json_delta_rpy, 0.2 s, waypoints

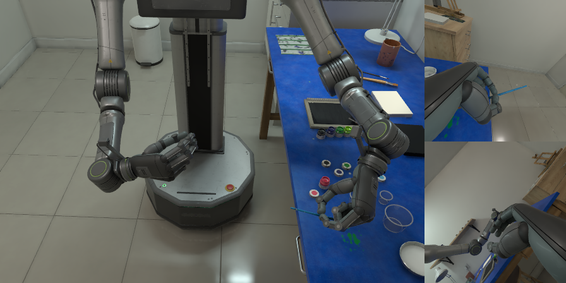R 573 20 923, -68 71 18, 73 63 27, 22, tips 18 36 148, 28 76 149, 8 75 149, -12 48 79, -26 46 71. L 775 349 866, 10 -75 -65, -98 -17 4, 0, tips 21 -45 128, 22 -62 130, 8 -53 79, -12 -50 70, -26 -48 64. Camera 1259 119 1536, -74 -3 -67, -4 100 0

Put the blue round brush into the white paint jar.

{"right": {"position": {"x": 33.3, "y": 53.4, "z": 30.1}, "thumb": {"thumb_x": 0.1, "thumb_y": 0.1, "thumb_z": 0.0}, "index": {"index_x": 0.0, "index_y": -0.2, "index_z": -0.4}, "middle": {"middle_x": 0.0, "middle_y": -0.7, "middle_z": -0.4}, "ring": {"ring_x": -0.2, "ring_y": 0.5, "ring_z": -0.5}, "little": {"little_x": 0.6, "little_y": -0.2, "little_z": -1.1}}, "left": {"position": {"x": -94.8, "y": -104.4, "z": 49.4}, "rotation": {"roll": -26.3, "pitch": -5.1, "yaw": -7.5}, "grip": 0.01, "thumb": {"thumb_x": 0.7, "thumb_y": -3.8, "thumb_z": -2.1}, "index": {"index_x": 1.1, "index_y": 4.0, "index_z": -2.0}, "middle": {"middle_x": 0.0, "middle_y": 0.0, "middle_z": -2.0}, "ring": {"ring_x": -0.1, "ring_y": -0.8, "ring_z": -1.0}, "little": {"little_x": -0.1, "little_y": -0.7, "little_z": -1.0}}}
